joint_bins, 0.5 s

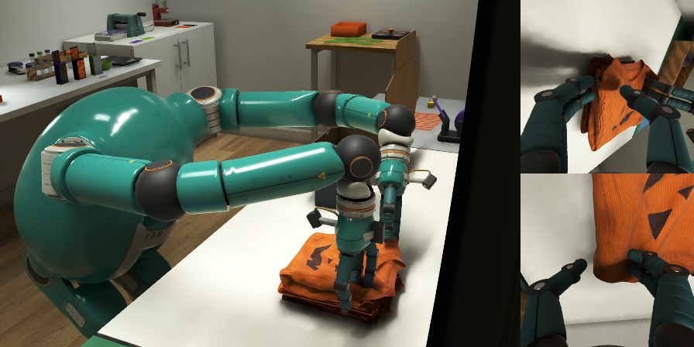R joints 127 50 -74 53 95 -99 -59, 678 -187 849, 0 3 -100, -2 100 3, 55, tips 0 -37 145, 12 35 147, -12 36 146. L joints 118 50 -64 70 -73 65 -31, 674 -4 858, 16 -62 -77, 19 -75 64, 34, tips 0 26 145, 12 -25 147, -12 -25 147. Torso joints 276. Base. Camera 976 -997 1408, -46 80 -38, 87 49 -3

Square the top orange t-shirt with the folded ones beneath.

131 123 124 125 123 124 129 107 128 130 128 128 126 128 128 126 128 134 123 123 121 126 137 130 62 128 126 128 128 130 128 128 129 128 128 128 128 128
